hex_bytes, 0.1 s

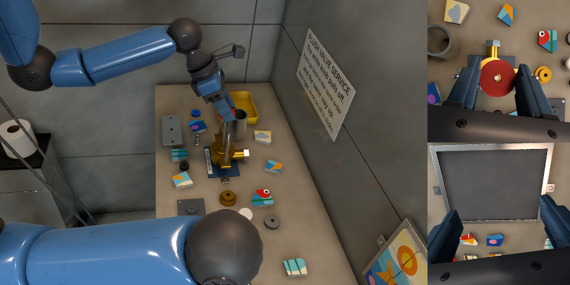R 29 524 164, 0 100 0, -29 0 96, 94. L 70 530 675, 50 87 -1, -1 0 -100, 43. Base. Camera 722, 4 69 72, 100 -6 0

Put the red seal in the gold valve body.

8008008008008008000007DA7FC839800800800A8C800800800
